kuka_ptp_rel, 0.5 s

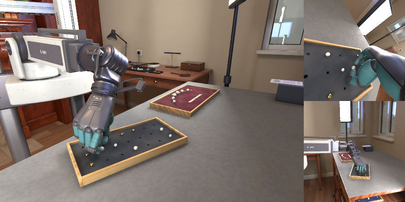R joints -16 87 26 -36 -75 64, 611 60 16, -7 -8 -99, 72 -70 0, 4, tips 17 31 104, 18 64 105, 7 36 87, -9 31 78, -18 33 70. Torso joints 601. Camera 998 -50 282, -77 53 -34, 57 82 -2

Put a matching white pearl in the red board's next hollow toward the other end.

PTP_REL {A1 0.04, A2 -0.64, A3 0.8, A4 -0.10, A5 0.54, A6 0.35}
GRIP(0.2)
SET_thumb({thumb_x 0.7, thumb_y 4.0, thumb_z 0.1})
SET_index({index_x 2.3, index_y -7.7, index_z -2.4})
